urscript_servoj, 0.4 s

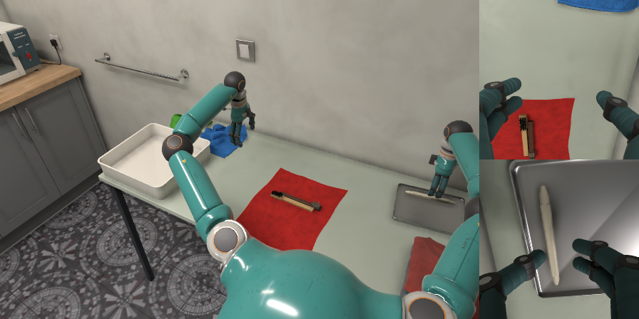R joints 132 50 -86 43 103 -97 -158, 695 -230 63, 0 0 -100, -100 -1 0, 30, tips 0 -24 145, 12 23 146, -12 23 146. L joints 153 91 -99 75 -74 98 10, 573 440 184, 17 -1 -99, 98 -9 17, 85, tips 0 52 146, 12 -50 147, -12 -50 147. Torso joints 278. Base. Camera -351 -100 899, 67 42 -61, 48 -87 -6
servoj([2.3091, 0.8676, -1.4996, 0.7523, 1.7893, -1.6857, -2.7596]) # right
rq_move(195) # right
set_thumb([0.000, -0.024, 0.145]) # right
set_index([0.012, 0.023, 0.146]) # right
set_middle([-0.012, 0.023, 0.146]) # right
servoj([2.6765, 1.5944, -1.7348, 1.3125, -1.2943, 1.7182, 0.1692]) # left
rq_move(83) # left
set_thumb([0.000, 0.052, 0.146]) # left
set_index([0.012, -0.050, 0.147]) # left
set_middle([-0.012, -0.050, 0.147]) # left
set_torso([0.278])
set_base([0.000, 0.000, 0.0000])

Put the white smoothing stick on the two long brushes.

servoj([2.2994, 0.8375, -1.4954, 0.6203, 1.7664, -1.6945, -2.8704]) # right
set_index([0.012, -0.051, 0.147]) # left
set_middle([-0.012, -0.051, 0.147]) # left
set_base([0.000, 0.000, 0.0002])
